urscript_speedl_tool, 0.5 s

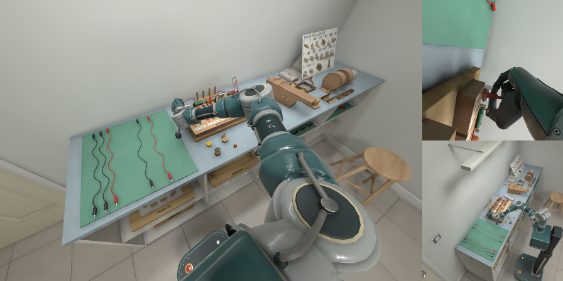R -145 519 646, 40 46 79, -88 -5 47, 0, tips 17 36 105, 20 56 108, 7 45 64, -10 43 57, -22 41 52. Base. Head -36 52. Camera 1395, 0 79 62, 100 0 0

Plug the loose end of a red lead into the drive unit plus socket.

speedl(in_tool([0.011, -0.009, 0.007, 0.00, 0.00, 0.00]), a=5)
rq_move(253)
set_thumb([0.004, 0.012, -0.010])
set_index([0.005, -0.012, -0.010])
set_middle([0.000, 0.000, 0.000])
set_ring([0.000, 0.000, 0.000])
set_little([0.001, 0.000, -0.002])
set_base([0.000, 0.000, 0.000])
set_head([0.00, 0.00])
